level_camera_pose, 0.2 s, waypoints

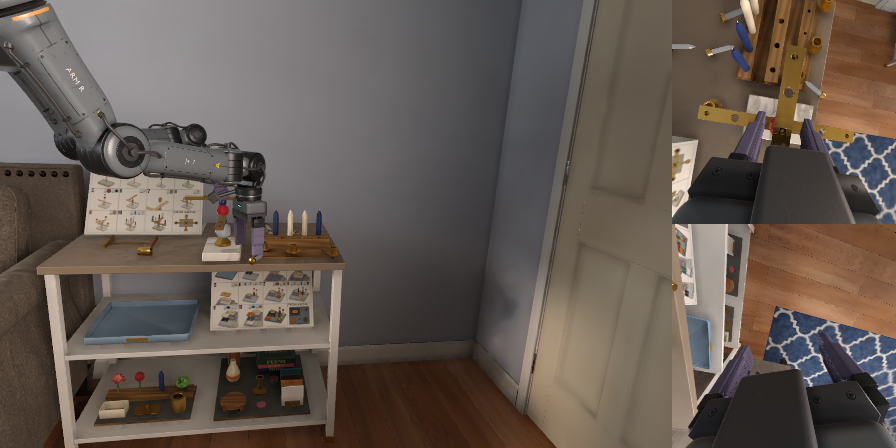R -214 346 1112, 0 100 0, 59 0 -81, 94. L -360 278 1454, 45 89 8, 18 0 -98, 51. Base. Camera 1225, 1 24 97, 100 -5 0
R447586528500600500559500419094 L410569613545589508518500402051 B500500500

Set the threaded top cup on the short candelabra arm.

L409567613 B500501500
